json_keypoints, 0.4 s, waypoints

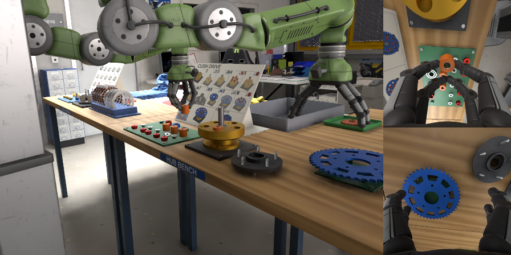R 505 -413 1002, 0 -1 -100, 0 100 -1, 126, tips 18 -85 140, 18 85 140, -18 85 140, -18 -85 140. L 514 113 982, 0 1 -100, -99 13 0, 24, tips 18 20 146, 18 -21 146, -18 -5 146, -18 5 146. Base. Camera -272 -695 1183, 70 67 -25, 69 -72 -3
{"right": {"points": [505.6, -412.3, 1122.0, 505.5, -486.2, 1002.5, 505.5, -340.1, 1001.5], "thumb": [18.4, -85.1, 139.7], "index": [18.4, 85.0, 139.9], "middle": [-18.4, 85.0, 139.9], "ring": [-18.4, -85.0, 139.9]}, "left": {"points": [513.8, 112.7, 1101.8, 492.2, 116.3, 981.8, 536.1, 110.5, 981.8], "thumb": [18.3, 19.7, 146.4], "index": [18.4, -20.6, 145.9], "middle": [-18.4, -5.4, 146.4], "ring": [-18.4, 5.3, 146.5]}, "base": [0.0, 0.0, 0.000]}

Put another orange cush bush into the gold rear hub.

{"right": {"points": [505.8, -412.3, 1122.0, 505.6, -486.2, 1002.5, 505.7, -340.1, 1001.4], "thumb": [18.4, -84.8, 139.8], "index": [18.4, 85.0, 140.3], "middle": [-18.4, 85.0, 140.3], "ring": [-18.4, -85.0, 140.3]}, "left": {"points": [494.2, 29.1, 1097.0, 479.1, 31.0, 977.0, 508.6, 27.1, 976.9], "thumb": [18.3, 8.3, 142.5], "index": [18.4, -4.6, 140.0], "middle": [-18.4, 11.6, 138.1], "ring": [-18.4, -11.7, 138.1]}, "base": [0.1, 0.0, 0.000]}
